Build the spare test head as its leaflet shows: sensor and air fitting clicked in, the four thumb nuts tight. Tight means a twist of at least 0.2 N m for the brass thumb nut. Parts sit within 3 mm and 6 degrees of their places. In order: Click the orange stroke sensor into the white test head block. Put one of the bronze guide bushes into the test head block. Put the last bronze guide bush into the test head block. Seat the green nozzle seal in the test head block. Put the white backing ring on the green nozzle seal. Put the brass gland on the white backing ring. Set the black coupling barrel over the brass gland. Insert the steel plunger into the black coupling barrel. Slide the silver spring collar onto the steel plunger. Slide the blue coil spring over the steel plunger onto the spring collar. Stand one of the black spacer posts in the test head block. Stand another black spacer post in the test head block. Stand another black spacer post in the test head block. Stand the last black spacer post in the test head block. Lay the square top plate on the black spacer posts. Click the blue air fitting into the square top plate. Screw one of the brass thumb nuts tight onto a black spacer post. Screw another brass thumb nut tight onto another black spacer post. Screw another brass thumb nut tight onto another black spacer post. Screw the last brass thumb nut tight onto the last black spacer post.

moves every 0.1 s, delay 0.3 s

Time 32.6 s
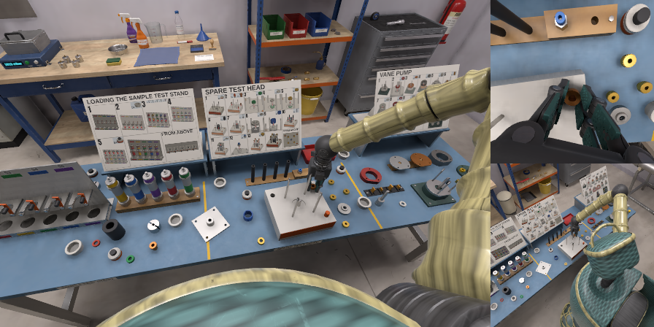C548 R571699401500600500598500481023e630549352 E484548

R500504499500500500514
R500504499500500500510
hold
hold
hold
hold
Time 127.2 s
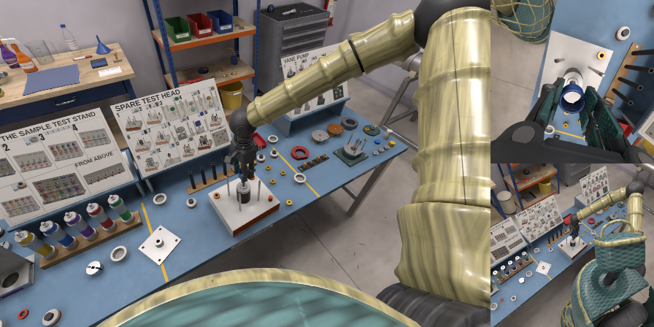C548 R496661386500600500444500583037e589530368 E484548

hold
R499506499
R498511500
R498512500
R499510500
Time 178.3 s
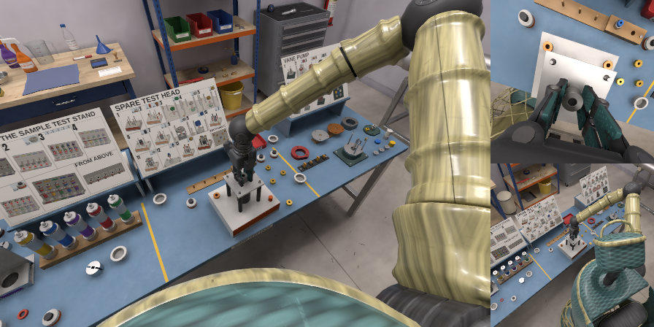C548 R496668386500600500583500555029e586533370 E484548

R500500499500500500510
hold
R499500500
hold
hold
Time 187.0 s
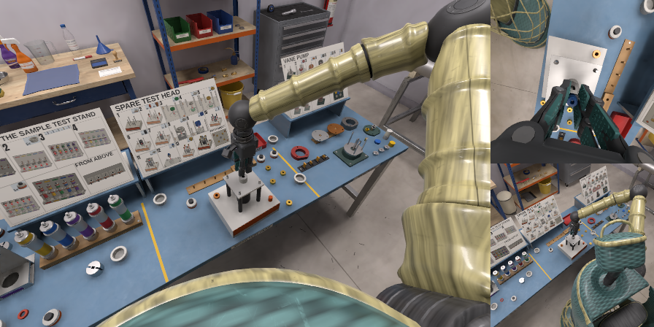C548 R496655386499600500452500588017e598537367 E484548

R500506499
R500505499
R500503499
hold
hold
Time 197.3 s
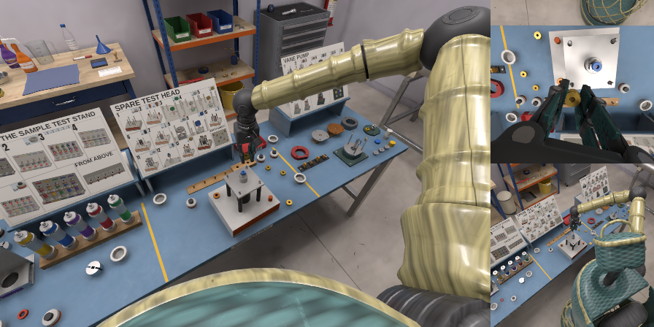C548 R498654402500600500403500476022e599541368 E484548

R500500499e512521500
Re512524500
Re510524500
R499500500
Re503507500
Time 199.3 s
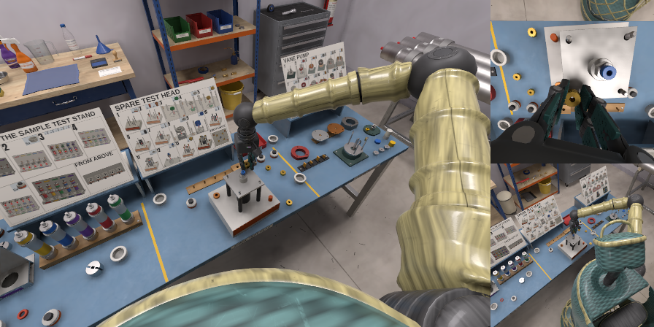C548 R498666402500600501403500476022e604560370 E484548

R499501499500521500500
R499501499500543501500e499498500
R499501499500551501500e500502500
R499501499500551501500
R499501499500552501500e500500500
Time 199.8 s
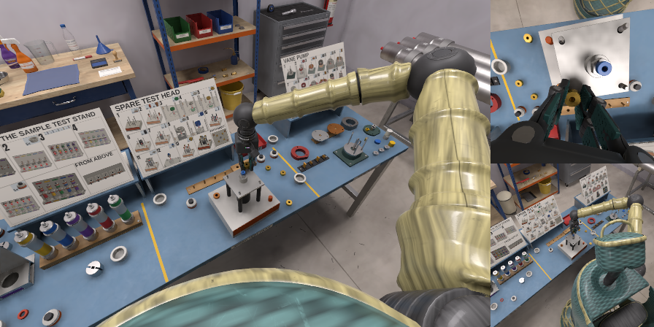C548 R498666402500600501400500507022e603559370 E484548

R499501499501552501500e503503499
R499501499501551501500
R499501499501551501500e500501500
R499501499501552501500
R499501499501552501500e500501500
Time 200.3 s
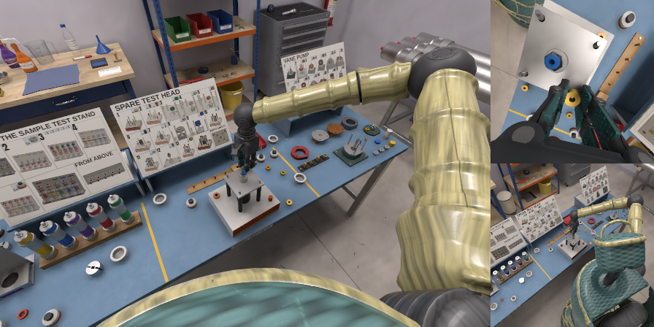C548 R498666402500600500449500586022e603559370 E484548

R499501499501551501500
R499501499501551501500e500501500
R499501499500551500500e501503500
R499501499500552500500
R499501499501552501500e500501500
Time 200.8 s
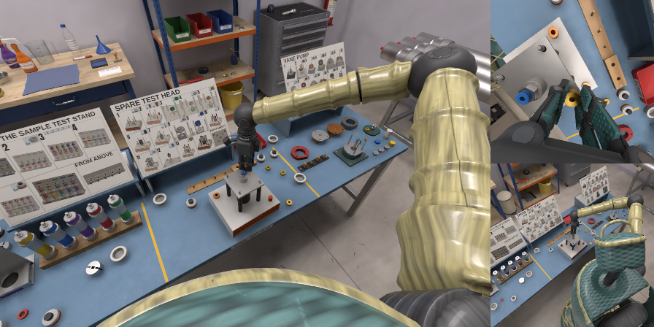C548 R498666402500600501543499590022e603559370 E484548

R499501499500551501500
R500501499500551501500e500501500
R499501499500551501500e500501500
R499501499500551501500e500501500
R499501499501551501500e500501500
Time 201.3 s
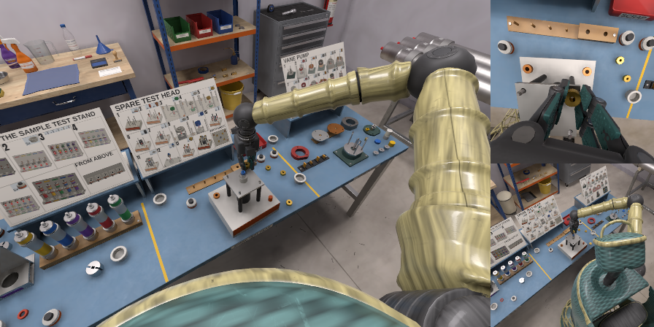C548 R499666402500600501599500515022e603559370 E484548

R499501499501551501500e501504500
R499501499500552501500
R499501499500552501500e500501500
R499501499501551501500
R500501499501549501500e502501499
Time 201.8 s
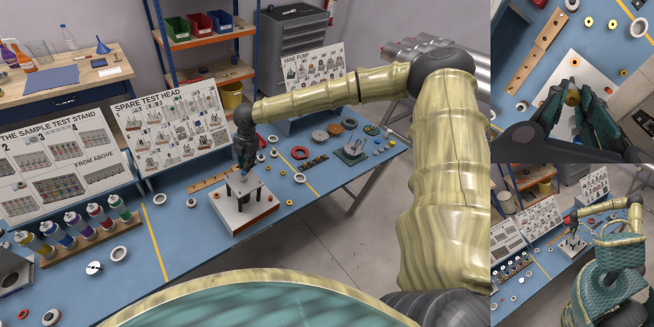C548 R498667402501600500568500427022e603559370 E484548

R500501499501534501500
hold
hold
hold
R499501499500500500515
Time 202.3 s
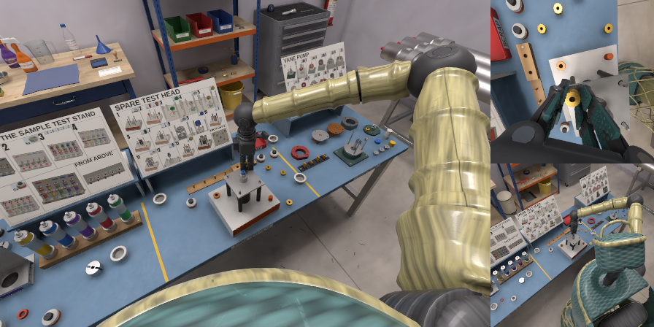C548 R499666402500600500506500400022e603559370 E484548

R499501499500500500512
hold
hold
R500499500501492500500
R500499500500472500500e500501500
R499499500500455500500e501503500
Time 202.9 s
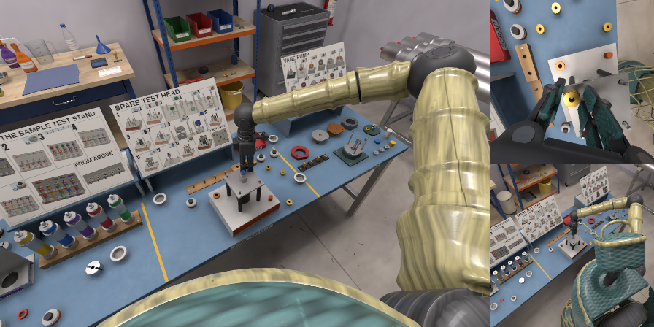C548 R498667402500600500506500400034e603559370 E484548

R499500500500449500500
R500500500500449499500e500500500
R500500499500449499500
R500500499500449500500e500503500
R499499500500448500500
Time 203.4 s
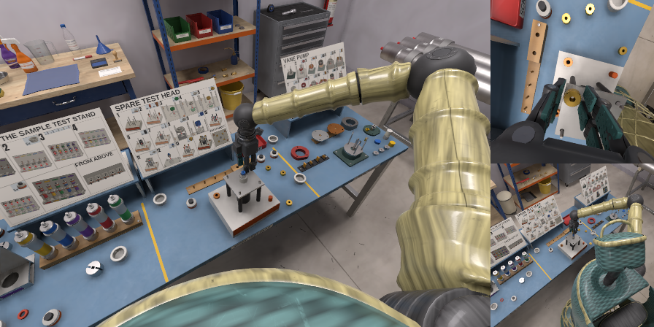C548 R498667402500600501567500426034e603559370 E484548

R500500500500448499500e501502500
R499500500500449499500
R499500499500449499500e500501500
R500499499500449500500
R500500499499449500500e500501500
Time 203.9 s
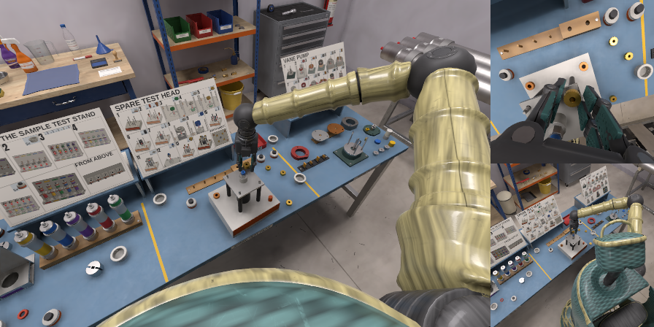C548 R499667402500600501599500515034e603559370 E484548

R500499500500449499500e501502500
R499500500500449499500
R499500500500450500500e500500500
R499500500500451500500
R500500499500451499500e500500500
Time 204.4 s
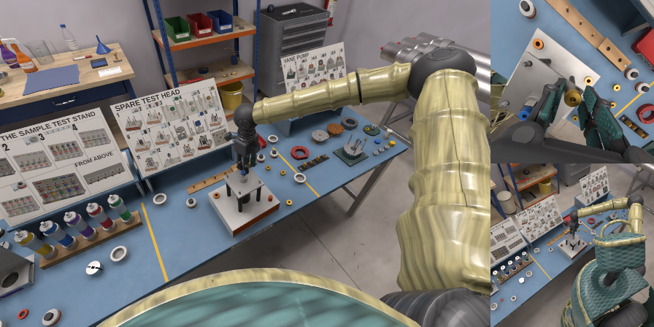C548 R498667402500600501543499590034e603559370 E484548

R500499499500451499500e500502500
R500500500500451500500
R500500500500451500500e500502500
R500500499500451499500
R500500500500451499500e500500500
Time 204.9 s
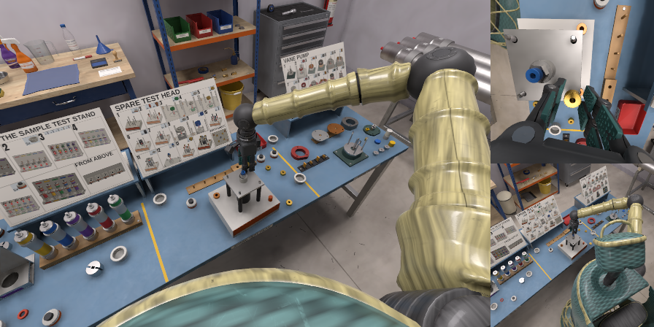C548 R498667402500600501452499588034e603559370 E484548

R499499500499450500500e500501500
R499499499499449500500e500501500
R500499500500449500500e500501500
R500500500500449500500
R500500500500449499500e501502500
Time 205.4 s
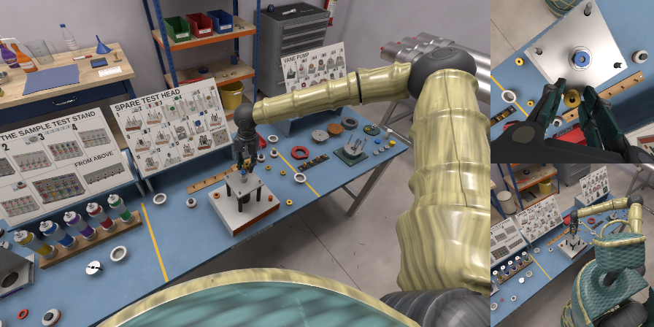C548 R498667402500600500401500513034e603559370 E484548

R499500500500451499500
R500500499500468500500
hold
R500500500500498500500
R499500500500500500479
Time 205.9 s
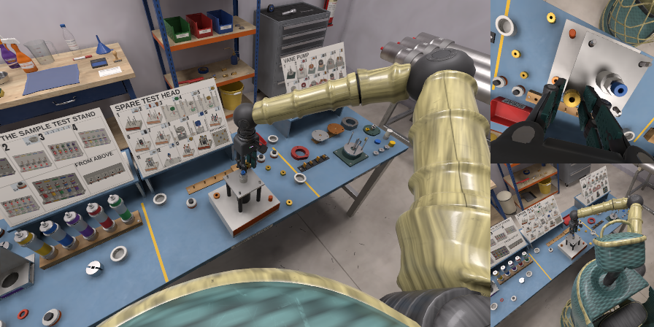C548 R498667402500600500430500428034e603559370 E484548

hold
hold
hold
hold
hold
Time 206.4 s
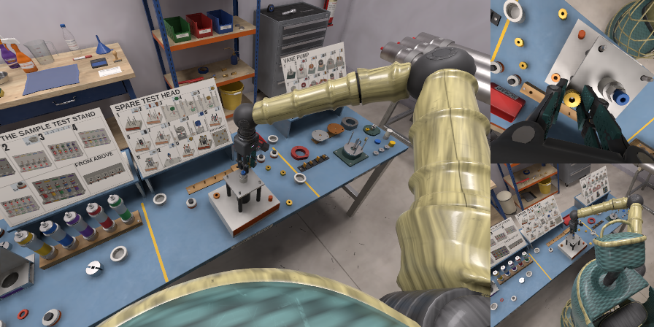C548 R499667402500600500434500425022e603559370 E484548

R499499499500522500500e500501500
R499499499500544500500e501503500
R499499499500551500500
R499499499500551501500e499498500
R499499499501551500500e500501500
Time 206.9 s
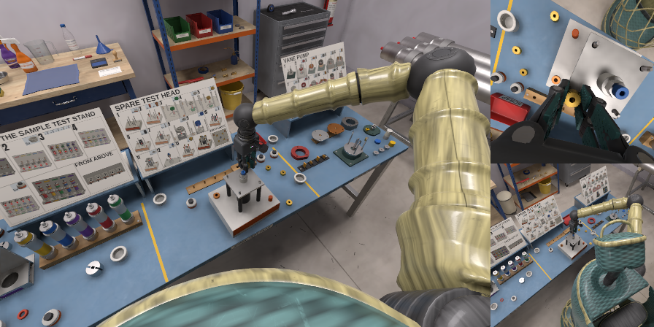C548 R498667402500600500413500450022e603560370 E484548

R499499499501552500500
R499499499501551501500e502499499
R499499499501549501500
R499499499501549501500e503502499
R499499499501549501500
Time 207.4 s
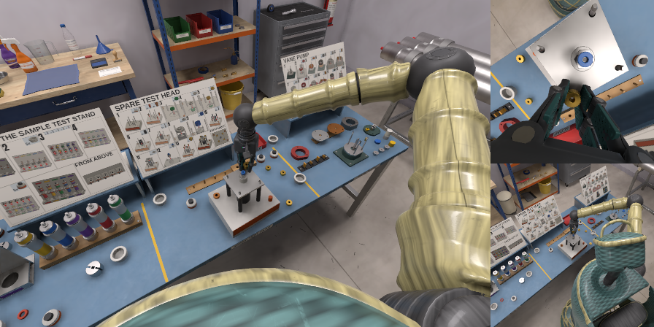C548 R498667402500600500410500544022e603559370 E484548

R499499499501549501500e503501499
R499499499501549501500
R499499499501549501500e502499499
R499499499501549500500e500501500
R499499499501549500500
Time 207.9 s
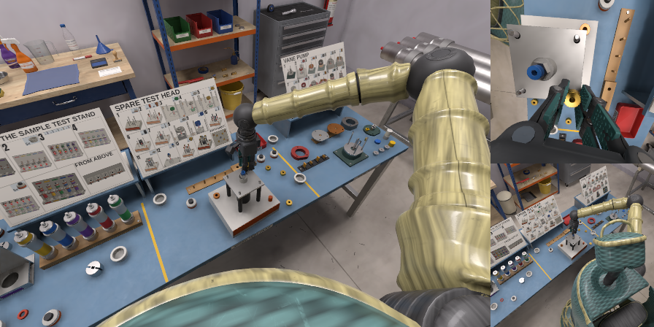C548 R498667402500600500482500598022e603560370 E484548

R499499499501549500500e500499500
R499499499501550500500
R500499499501551500500e500502500
R499499499501551500500
R499499499501551500500e500500500
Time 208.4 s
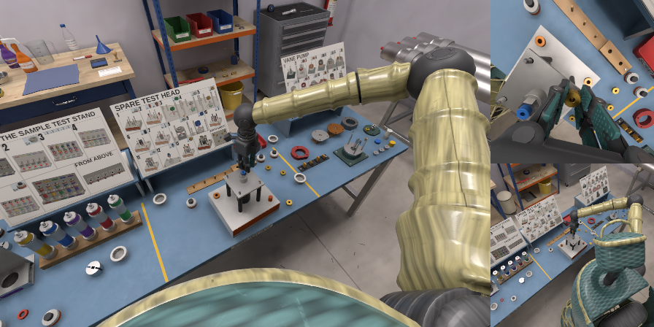C548 R498667402500600500569500572022e603559370 E484548

R499499499501551500500
R499499499501552500500e500500500
R499499499501552500500
R499499499501551500500e501502500
R499499499501551500500
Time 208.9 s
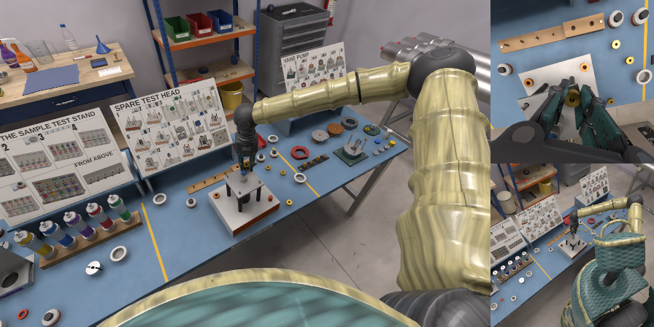C548 R499667402500600500599500483022e603559370 E484548

R499499499501552501500e500501500
R499499499501552501500
R500499499501552501500e502501499
R499499499501539500500
R499499499501519500500
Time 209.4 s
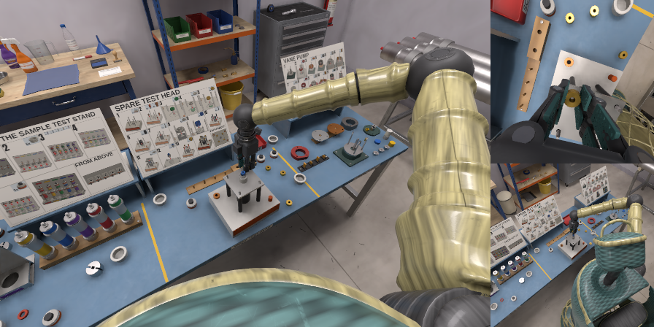C548 R498667402501600500540500408022e603560370 E484548

hold
hold
R499499499501500500514
R499499499501499500512
hold
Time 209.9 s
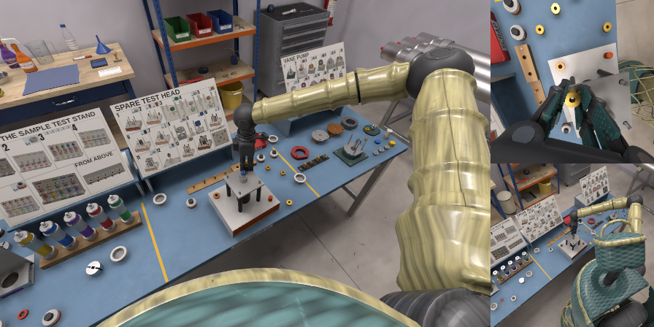C548 R498667402500600500505500400022e603559370 E484548

R500500500
R500500500500497500500
R500500500500479500500e500502500
R500500500500459500500
R500500499500450500500e500502500
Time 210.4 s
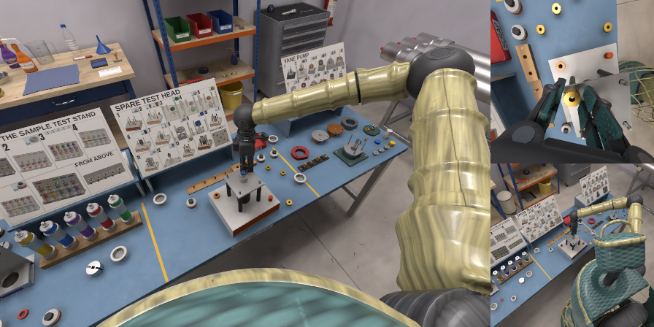C548 R499667402500600500507500400034e603559370 E484548

R499499499500448500500
R500499500500448499500e500501500
R500499500500449499500
R499500500499449500500e500501500
R499500500500449500500e500501500
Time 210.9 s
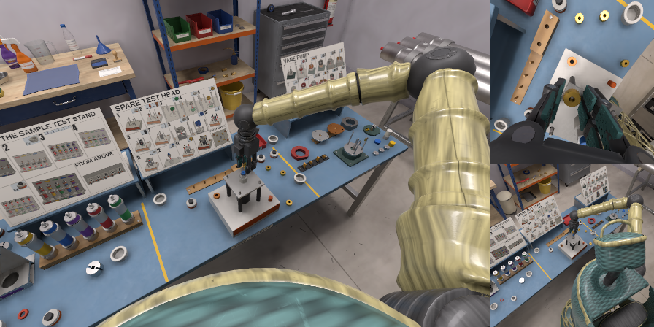C548 R499667402500600501582500443034e603559370 E484548

R500500499500449499500e501502500
R500499499500448499500
R500500500500449500500e499499500
R499500500500449500500e500503500
R499500500500449499500
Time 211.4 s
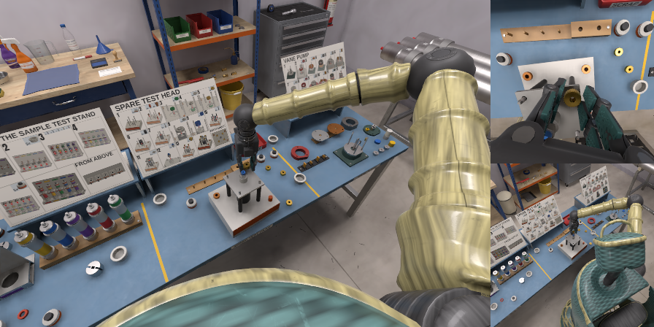C548 R499667402500600501593499537034e603559370 E484548

R500499500500449499500e500500500
R500499499500449500500
R500500499500450500500e500502500
R499500500500451499500
R499500500500452499500e501502500
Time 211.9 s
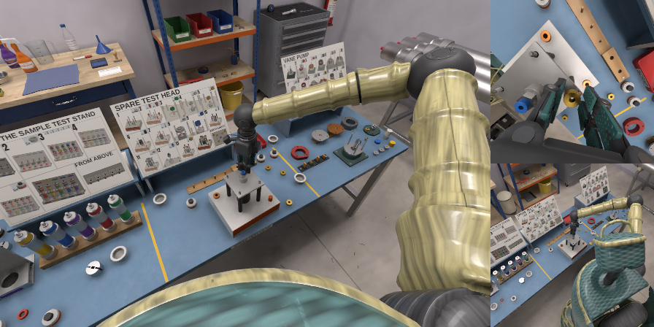C548 R499667402500600501522499598034e604559370 E484548

R499499500500451500500
R500500499499451500500e500501500
R500499499500451499500
R500500500500451499500e500500500
R499499500500450500500
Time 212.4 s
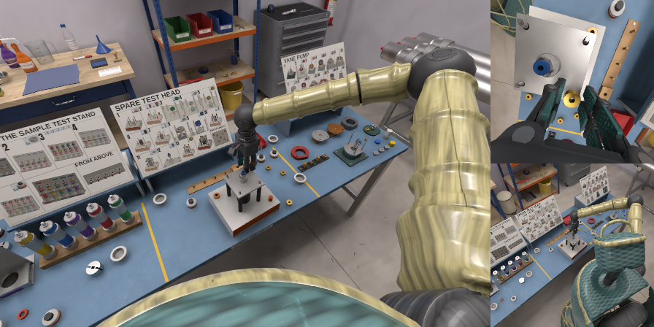C548 R498667402500600500434499575034e603560370 E484548

R500500499500450500500e500502500
R500499500500449500500e501504500
R500500500500448499500
R500500500500449499500e500500500
R499500499499449500500
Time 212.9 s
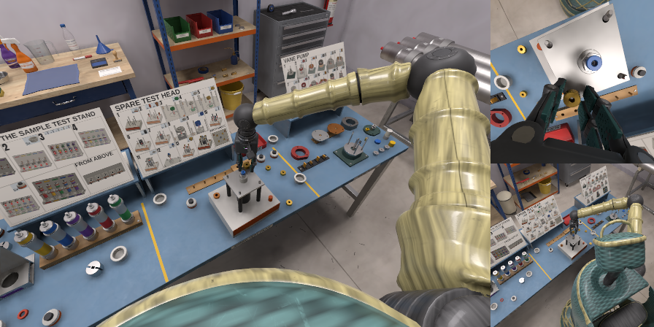C548 R498667402500600501401500490034e604560370 E484548

R499500499499462500500e500501500
R500499500500483500500
hold
R500500500500500500479
hold
